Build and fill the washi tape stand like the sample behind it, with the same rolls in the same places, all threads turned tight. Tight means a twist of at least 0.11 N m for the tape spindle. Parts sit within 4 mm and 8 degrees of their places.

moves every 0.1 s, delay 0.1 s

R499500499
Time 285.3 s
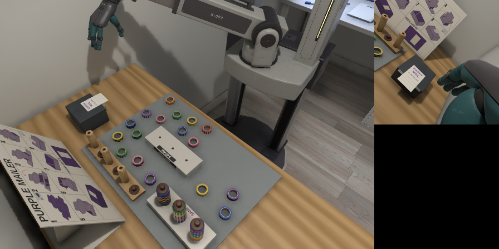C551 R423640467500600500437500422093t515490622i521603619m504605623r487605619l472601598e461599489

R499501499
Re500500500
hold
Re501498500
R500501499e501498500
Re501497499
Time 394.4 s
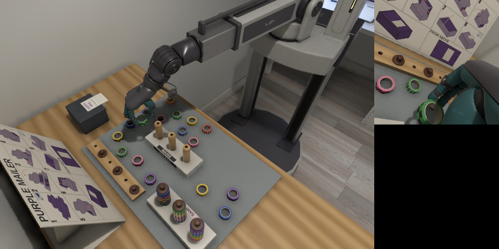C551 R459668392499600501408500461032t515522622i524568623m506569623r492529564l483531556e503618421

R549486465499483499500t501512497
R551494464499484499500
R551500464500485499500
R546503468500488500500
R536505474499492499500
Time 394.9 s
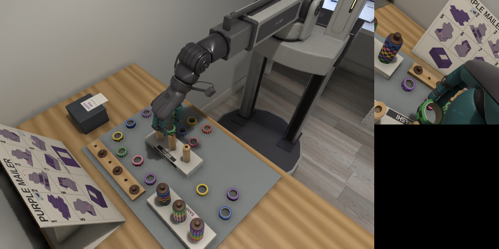C551 R485660374500600501423500436031t515522622i524568623m507569623r492529564l483531556e520612413

R522505484499496499500
R508503493
Rt501507498i499496499m499496498
hold
Rm500496499
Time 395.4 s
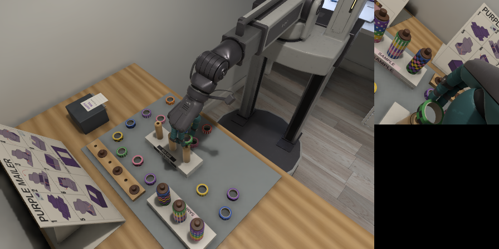C551 R495662367500600500428500431031t515522622i524568623m507569623r492529564l483531556e528613408

hold
hold
hold
R500500501
hold
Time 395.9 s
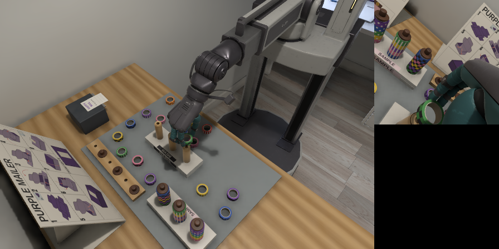C551 R495662367500600500428500431032t515522621i523568623m507569623r492529564l483531556e528613408

R499500500
hold
R499502500
R499512499
R498521498
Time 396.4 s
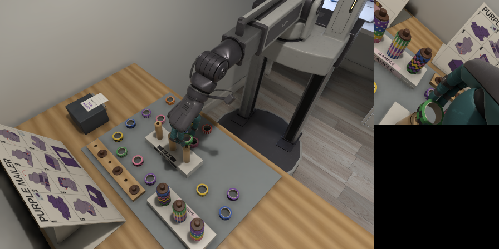C551 R495662367500600500428500431032t515522621i523568623m507569623r492529564l483531556e528614408

R498523499
R498520500
R499523500
R499529500
R500536500
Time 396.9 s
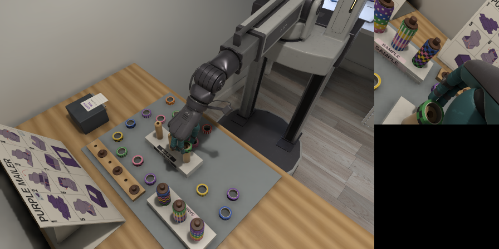C551 R495673366500600500428500431032t515522621i523568623m507569623r492529564l483531556e527623408

R500537500
R499529500
R499519500t500510498i500495499m499494498
R499510501t500509499m499495499
Rt500508499i500496500
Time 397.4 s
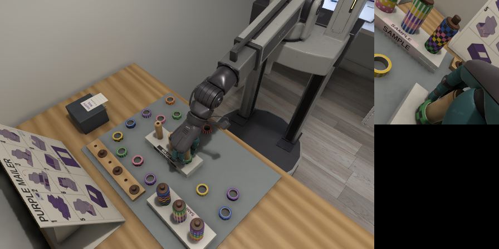C551 R495689366500600500428500431032t515521621i523568623m506569623r492529564l483531556e527636408

hold
hold
R499500500501501500500t501507499i500497500m500497499
R499500500501502500500t500502500i500499500m500499500
R499500499500503500500t500499500i500501500m500501500r500501500
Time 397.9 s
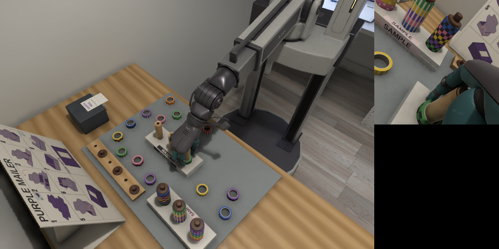C551 R495690366500600500428500431033t515521622i524568623m506569623r492529564l483531556e527636408

R500499499r500500499
R500497500500502500500t500499500i500501500m500501500r500499500
R499493500500503500500i500501500m500501500r500499500
R499478500t500497500i500503500m500503500
R500464499t500494500i500509500m500508500r500500503l500500503
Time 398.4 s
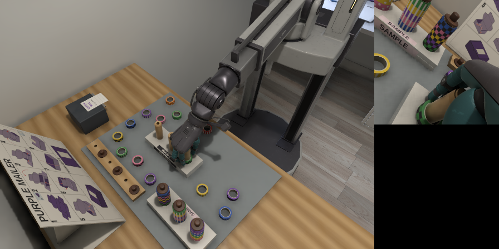C551 R495688366500600500425500434036t514519622i524569623m506570623r493529564l483531556e528635407

R503462497500502499500t500493500i500511500m500510500r499500503l500500508
R509470492500504499500t500496500r499501508l500500506
R525484480500507500500r499501506l499501509
R540498468500509500500t501501500
R549510461500511500500r500501503l500501505
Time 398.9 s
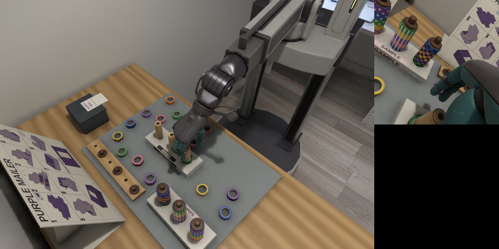C551 R500673362500600500421500439053t514513622i524581623m506581623r492529572l482530564e534622403

R550516460500512500500r500501503l501501503
R550521461500512500500r500501503
R546525464500511500500r499501503l500501502
R535526472500509500500l500501502
R523523482500505499500
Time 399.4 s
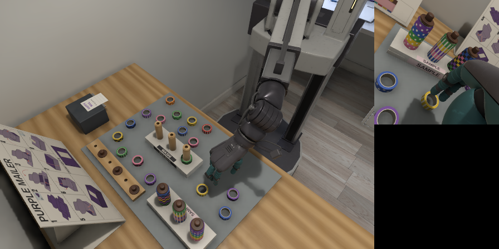C551 R526682342500600501410500457052t515514622i524581623m506581623r492531577l482532569e557630381

R511514492500502499500
hold
R499501500
hold
R498501500t500502500i500503500m500497500
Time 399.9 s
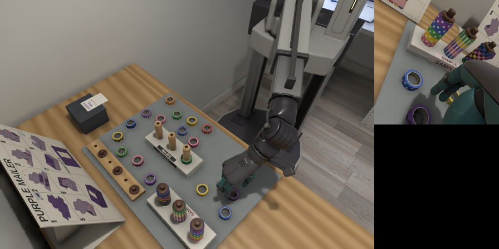C551 R532688337500600501408500462052t515514622i524581623m506581623r491531579l482532570e563635375

R499507501t500505500i500500499m500494500
R499514501499500500500t500508500i500496500m500491500
R499517501t500510500i500492500m500494500
R499516501i500490500m500494500
R499513500i500494500m500496500
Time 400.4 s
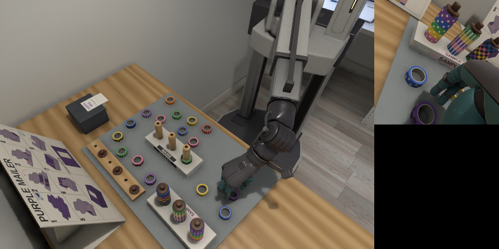C551 R532693338500600500408500462040t515521622i524578623m506573623r491531579l482532570e563639376

R499508500i500494500
R499504500t500502499m500497499r500500499
Rt500507497i499494499m500496498r501499497l501500498
Rt501513496i499493499m500494498r501499496l502499496
Rt501514496r500499496
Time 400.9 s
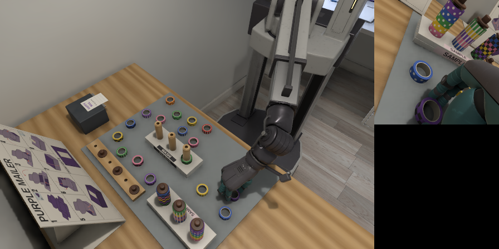C551 R532697338500600500408500462032t515523622i524571623m506569623r491531578l482532570e563642376

R498498501t502514497i499492499m500493499r500499496l502499496
R497488502500499499500r500499496l501499496
R493476504500498499500m500493498r500499496l501499496
R483465512500495500500t501512497m500494498r500499496l501499496
R473461521500491500500t501510498i499494499m500495498r500499496l501500497
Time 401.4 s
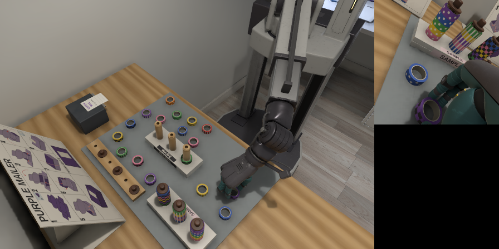C551 R531692338501600500408500460030t515524622i524571623m506569623r492530572l483530563e562638377

R465463528500489500500t501508498i499495499m500497499r500499496l501500497
R461466530500488500500t501507499r500499496l500501498
R458470531500487500500i499496499r500500496
R457473532500487500500t501510498i499495499
R457475533500489500500t501512497i499494499m500496498r500500497
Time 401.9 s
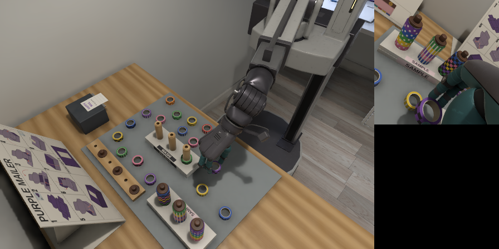C551 R514673352501600500418500443031t516523622i524571623m506569623r492528567l484531558e545623393

R459477532500490500500t501513496i499493499m500495498r500500497l500500499
R467483526500493500500t501514496m500494498
R476488518500496500500i499492499
R487495510500498501500r500501498
hold
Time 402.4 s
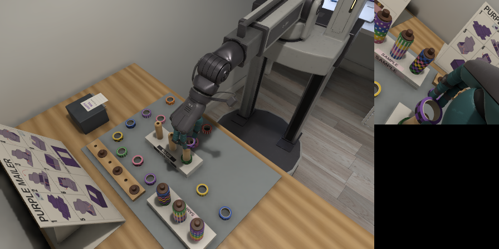C551 R496663366501600499428500431030t516525622i524571623m506569623r492528565l483531557e528614408

hold
hold
R498510500501500500500t501512497
R498519500
R498521500
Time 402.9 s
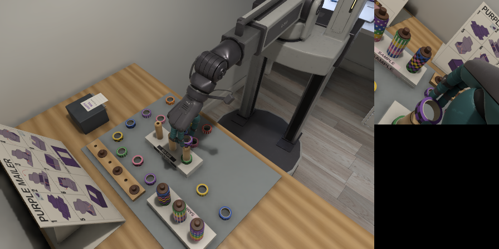C551 R495664367500600500428500430030t516525622i524571623m506569623r492529564l483531556e528615409

R499517500
R499519501t500511497m500495499
R499523500i499493499
R499529500
R500531500t501510498
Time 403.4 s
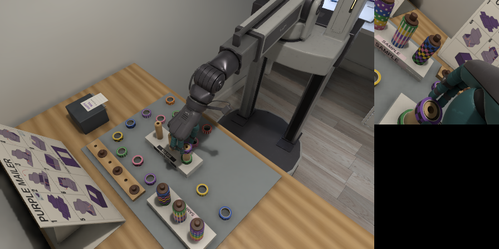C551 R494675368500600500428500430031t515524622i524571623m506569623r492529564l483531556e527624409

R500525500
R499516500
R499508500t501510498i500494499m500496499
Rt501509498
Ri500495499
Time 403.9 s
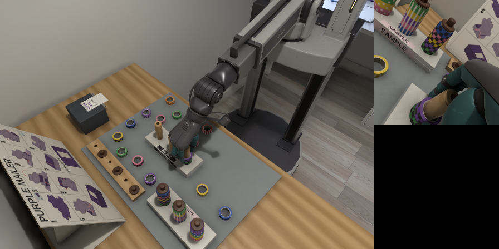C551 R494686368500600500428500430031t515523622i524571623m506569623r492529564l483531556e527633409

Ri499495499
Rt501507498i499496499m500497499
R499500500500501499500t500502500i500499500m500499500
R499500500500502499500t500499500i501500500m500501500r500500501
R499499500500503500500i500501500r500501500
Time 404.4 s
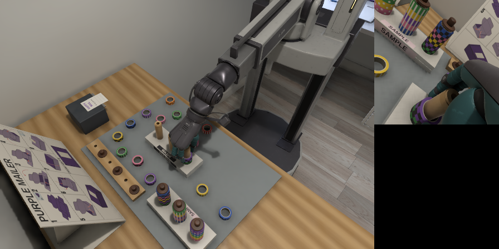C551 R495686368500600500428500431032t515523622i524571623m506569623r492529564l483531556e527633409

R499499500500503500500t500499500m500501500r500500499
R499497500500503500500i500501500m500501500r500500499
R500493500500502500500t500497500i500503500m500503500
R500479499t500494500i500506500m500508500r500500503l500500503
R497464500t500492500i499508500m500510500r499499506l500500505
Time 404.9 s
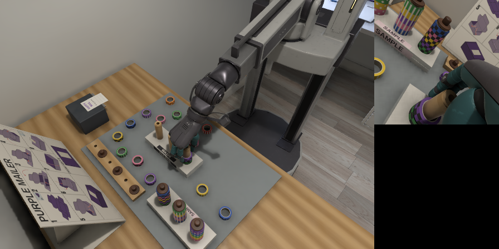C551 R495684368500600500424500434036t515521622i525573623m506571623r493529565l483531557e528632408

R486457505t500495500r499501510l500501510
R474459512l500500506
R458471518r500502506
R448485523r500501503l500500502
R442496525r500501503l500502506
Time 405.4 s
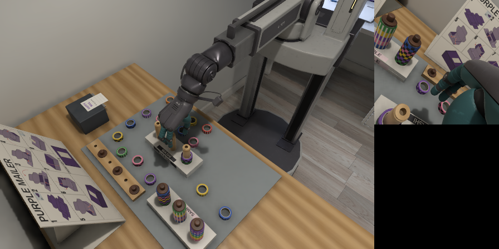C551 R485665372500600500424500434052t515514622i524581623m506581623r492530575l483531565e520616411

R441504526
R441510526
R443515525
R445519525l500500501
R446524524
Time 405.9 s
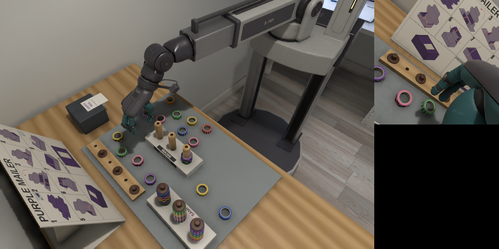C551 R455668385501600500425501434052t515514622i524581623m506581623r492531579l482532570e493618421

R450531522
R456536519
R470535514
R484529508
R495517502
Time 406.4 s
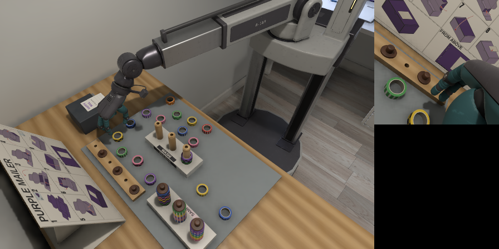C551 R431683396501600500425501434052t515514622i524581623m506581623r492531579l482532570e471632429

R499506500
hold
hold
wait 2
R501500499
hold
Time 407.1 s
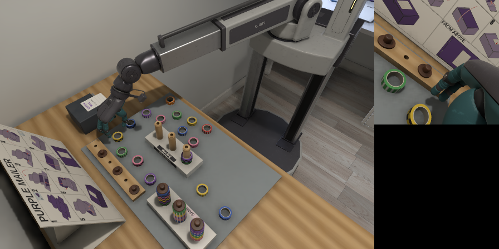C551 R430688397500600500424500434052t515514622i524581623m506581623r492531579l482532570e470635430

hold
hold
R499507499t500503500i500497500m500495500
R499514499t500507500i500493500m500492500
R500518500t500510500i500490500
R500517500t500509500i500495500m500494500
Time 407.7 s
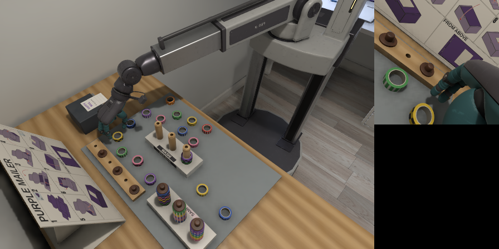C551 R430690397500600500424500434046t515516622i524578623m506577624r492531579l482532570e470638430

R500513500i500495500m500495500
R500508500t500498499i500496500m500495499r500500499
R500505500t501503498i499492499m500492498r500499497l500500498
Rt501507497r500499496l501499496
Rt501511497i499494499m500494499r500499496
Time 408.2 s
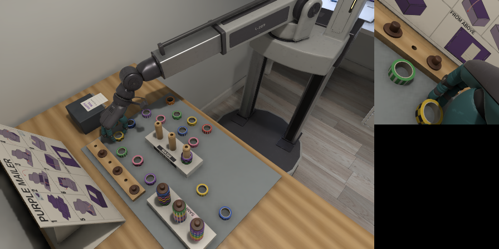C551 R430696397500600500424500434033t515521622i524570623m506569623r492531578l482532570e470643430

Rt501513497i500494499r500499496l501499496
R500498499t501514497m500495499r500499496l501499496
R502485498t501514497i499493499m500494498r500499496
R507471496500499500500r500499496l501500496
R521460490r500499496l501500496
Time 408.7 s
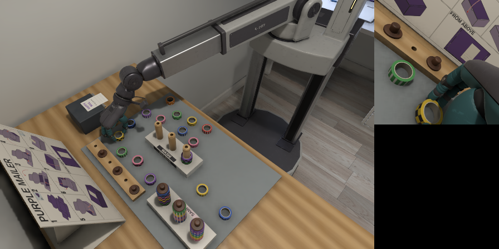C551 R431694397500600500424500434031t515523621i524569623m506568623r492530572l483531563e471641430

R536456483500499500500
R547459478r500499496l500500497
R552466476500499500500
R555472475500498500500r500500496l500500498
R556475474
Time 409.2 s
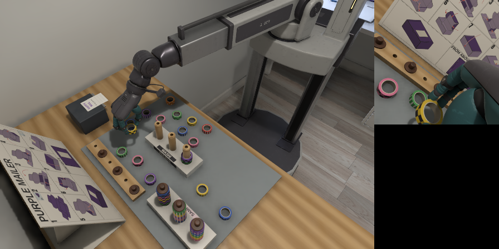C551 R450674388499600500426500433031t515522621i524568623m506568623r492528567l483531558e489623423

R557479473500498499500
R558482473r500500497
R558485473500499499500
R557488474500499499500
R546496479
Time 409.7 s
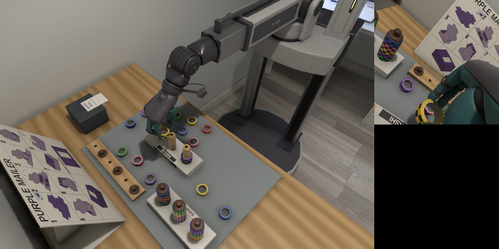C551 R480663374499600500427500431031t515522621i524568623m506568623r492528565l483531557e515614414

R533501484
R516502491500499500500
R505501497
hold
R499500500500500499500
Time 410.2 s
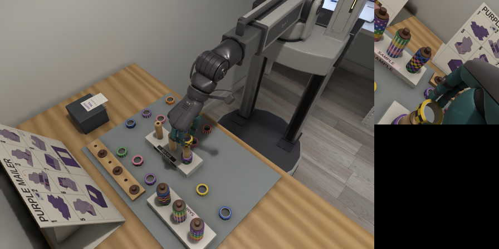C551 R495662367499600501428500431031t515522621i524568623m506568623r492528564l483531556e528614408

hold
hold
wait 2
R498501501
hold
hold
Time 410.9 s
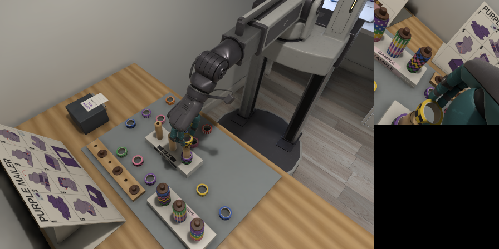C551 R495662367500600501428500431031t515522621i524568623m506568623r492528564l483531556e528614408

hold
R498510499
R498520498499500500500
R498523498
R499520499
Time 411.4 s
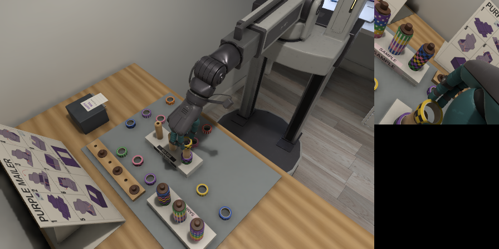C551 R495667367500600500428500431031t515522621i524568623m506568623r492528564l483531556e527617408

R499525500
R499529500
R499527500
R500519500t500513497
R500509500
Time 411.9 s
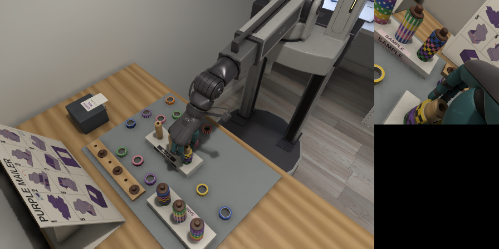C551 R494680367500600500428500431031t515522621i524569623m506568623r492528564l483531556e527628408

hold
R499500500
hold
Rt501509498i499494499m500495498
R499500500500499500500t500503500i500498500m500498500r500500499
R499500500500498500500t500499500i500501500m500501500r500500499
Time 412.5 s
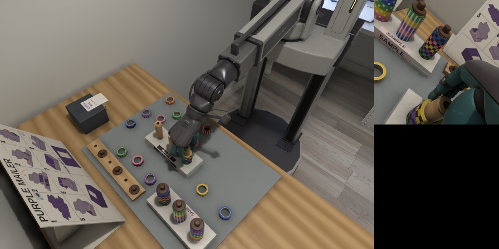C551 R495682367500600500428500430032t514522622i524569623m506568623r492528564l483531556e527630408

R499500500500497500500r499500500
R499499500500497500500i500501500m500501500r499500500
R499497500500497500500t500499500i500501500m500501500r500500499
R499493500500497500500t500497500i500503500m500503500r501500500
R498480500500495500500t500493500i500508500m500509500r500500503l500500503
